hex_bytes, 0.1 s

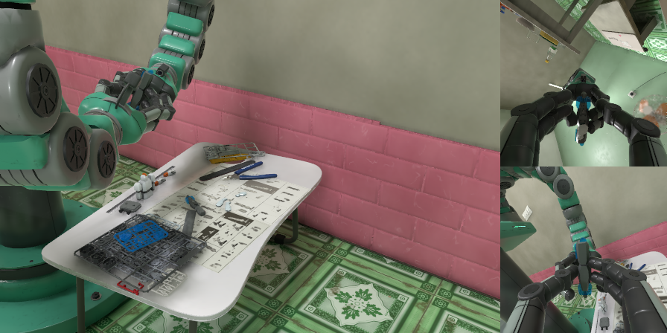R -180 240 733, 12 0 99, 86 50 -10, 12, tips 0 -15 146, 12 13 147, -12 16 147. L -191 265 751, -11 0 -99, 86 50 -9, 33, tips 0 26 146, 12 -24 147, -12 -25 147. Camera 835, 0 45 89, 100 0 0

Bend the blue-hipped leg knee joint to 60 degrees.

800800800800800800FFF800800800800800800800800800800800800800800800D468007F4800800800800800800800
